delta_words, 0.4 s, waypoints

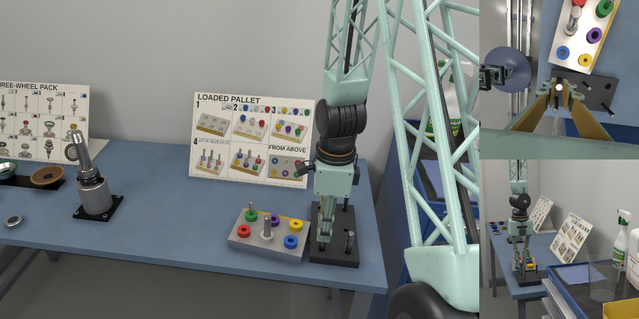R 208 720 715, 0 100 0, 17 0 99, 17. Base. Camera 816, -1 56 83, 100 2 0

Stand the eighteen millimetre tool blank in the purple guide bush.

R left 2 up 34 away 3 close 8 B500500500
